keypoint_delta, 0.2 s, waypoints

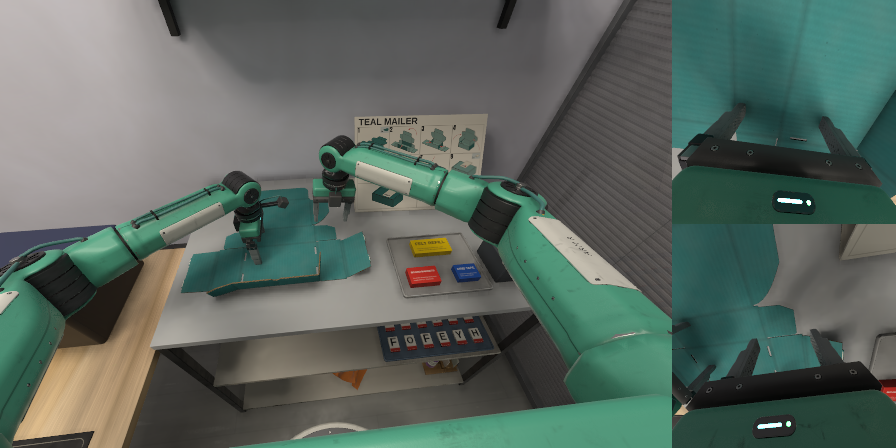R -15 550 564, -10 100 -1, 99 10 11, 75. L -227 612 509, 0 100 0, 12 0 -99, 110. Base. Head -6 46. Camera 626, 0 72 70, 100 0 0

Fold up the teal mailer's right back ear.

R489523503499500502499500502 L500518498500500496502500505 B500500500 E501500
